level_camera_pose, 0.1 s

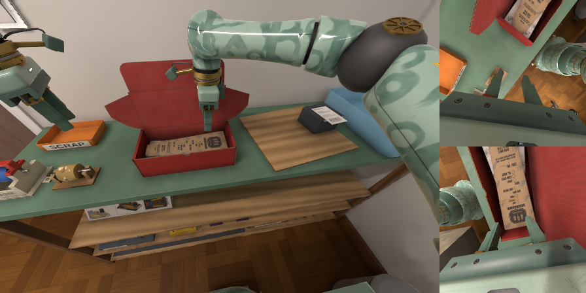R -39 281 382, -6 100 1, -17 -2 99, 53. L -361 215 295, 13 99 5, 51 -3 -86, 40. Base. Head -10 46. Camera 449, 0 72 70, 100 0 0
R490570346494600501483498599053 L410554324513599505551497414040 B500500500 E500500

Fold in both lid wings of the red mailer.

R502564346492600499483499599035 L414553337515599505538499408041
